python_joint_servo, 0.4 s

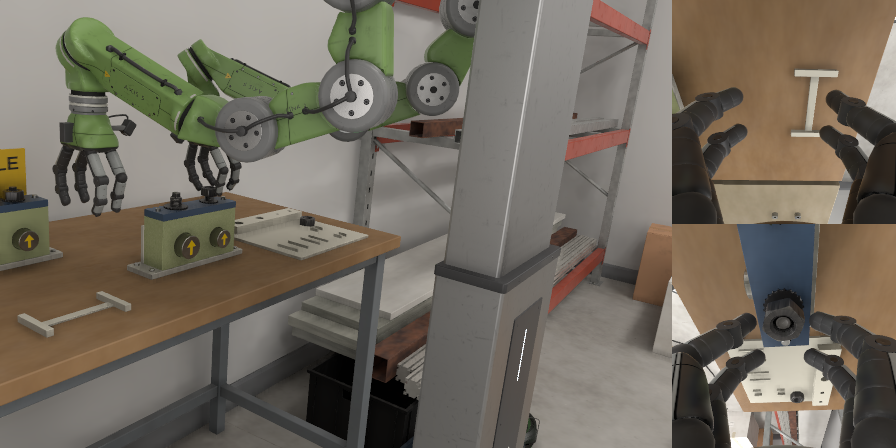R joints -33 21 34 56 100 160 141, 511 40 155, -2 -18 -98, 100 -3 -1, 44, tips 19 -31 146, 18 30 146, -18 26 146, -18 -26 146. L joints 21 -6 62 59 114 154 94, 487 352 163, -1 0 -100, -100 -1 1, 70, tips 18 43 146, 18 -43 146, -18 -43 146, -18 43 147. Torso joints 824. Base. Camera -428 957 426, 54 -80 -25, -81 -58 9
right.servo_j([-0.578, 0.360, 0.601, 0.974, 1.754, 2.786, 2.459])
right.gripper.move(0.044)
right.move_thumb(0.019, -0.031, 0.146)
right.move_index(0.018, 0.030, 0.146)
right.move_middle(-0.018, 0.026, 0.146)
right.move_ring(-0.018, -0.026, 0.146)
left.servo_j([0.362, -0.104, 1.078, 1.034, 1.996, 2.694, 1.646])
left.gripper.move(0.070)
left.move_thumb(0.018, 0.043, 0.146)
left.move_index(0.018, -0.043, 0.146)
left.move_middle(-0.018, -0.043, 0.146)
left.move_ring(-0.018, 0.043, 0.147)
torso.move(0.824)
base.move(0.000, 0.000, 0.000)

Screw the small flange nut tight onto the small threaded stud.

right.servo_j([-0.574, 0.250, 0.670, 1.042, 2.011, 2.484, 1.826])
right.gripper.move(0.043)
right.move_thumb(0.019, -0.030, 0.147)
right.move_middle(-0.018, 0.029, 0.146)
right.move_ring(-0.018, -0.028, 0.146)
left.servo_j([0.362, -0.089, 1.032, 1.067, 1.990, 2.702, 1.640])
left.move_ring(-0.018, 0.044, 0.147)
torso.move(0.828)
